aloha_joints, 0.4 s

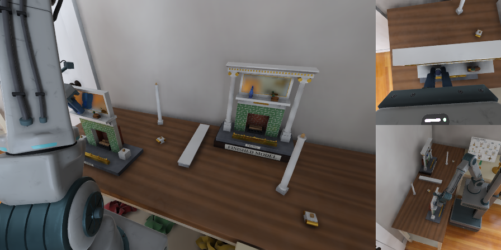R joints -26 23 37 108 -47 51 91, 411 380 216, 41 -2 -91, -3 -100 1, 14. Torso joints 528. Base. Camera -16 -258 525, 79 33 -52, 37 -93 -2
[-0.462, 0.407, 0.640, 1.884, -0.824, 0.894, 1.592, 0.13, 0.528, 0.000, 0.000, 0.000]

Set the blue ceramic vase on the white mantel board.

[-0.463, 0.409, 0.640, 1.882, -0.824, 0.896, 1.593, 0.22, 0.528, 0.000, 0.000, 0.000]
